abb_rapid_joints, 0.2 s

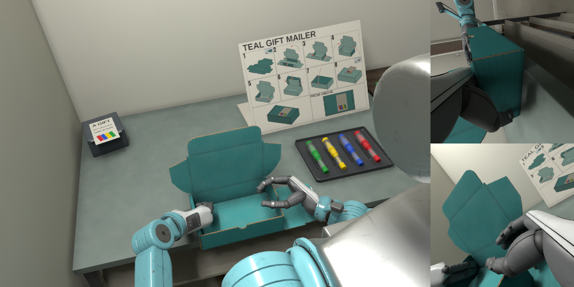R joints 19 13 -50 84 18 9 81, 460 87 913, 12 99 -8, 98 -10 17, 29, tips 19 26 125, 21 69 125, 5 70 125. L joints 4 33 -2 104 75 -50 -115, 498 268 880, 81 -2 -59, 3 100 1, 11, tips 16 -35 122, 21 -63 123, 5 -60 125. Torso joints 343. Base. Camera -121 323 1666, 73 -15 -67, -27 -96 -7
T_ROB_R: MoveAbsJ [19.3,13.3,-50.5,83.7,17.7,9.5,81.0], vmax, fine, tool0;
T_ROB_R: g_MoveTo 28.8;
T_ROB_R: Set_thumb [18.6,25.5,124.6];
T_ROB_R: Set_index [21.3,68.7,125.0];
T_ROB_R: Set_middle [5.3,70.0,125.0];
T_ROB_L: MoveAbsJ [3.8,33.2,-1.9,103.8,75.1,-50.4,-114.7], vmax, fine, tool0;
T_ROB_L: g_MoveTo 11.2;
T_ROB_L: Set_thumb [15.8,-35.2,122.1];
T_ROB_L: Set_index [21.2,-62.8,123.4];
T_ROB_L: Set_middle [4.5,-60.1,124.5];
Set_torso [343.3];
Set_base [0.0,0.0,0.0];

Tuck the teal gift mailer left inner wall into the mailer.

T_ROB_R: MoveAbsJ [19.5,13.3,-50.6,83.5,18.2,9.6,81.6], vmax, fine, tool0;
T_ROB_R: g_MoveTo 28.1;
T_ROB_R: Set_thumb [15.6,25.8,123.7];
T_ROB_R: Set_index [21.2,68.8,124.9];
T_ROB_R: Set_middle [3.9,69.0,124.9];
T_ROB_L: MoveAbsJ [3.9,33.2,-1.9,103.9,75.1,-50.4,-114.6], vmax, fine, tool0;
T_ROB_L: g_MoveTo 0.0;
T_ROB_L: Set_thumb [16.8,-46.2,118.1];
T_ROB_L: Set_index [20.2,-58.8,122.5];
T_ROB_L: Set_middle [4.5,-53.1,122.5];
Set_base [0.0,-0.2,0.0];
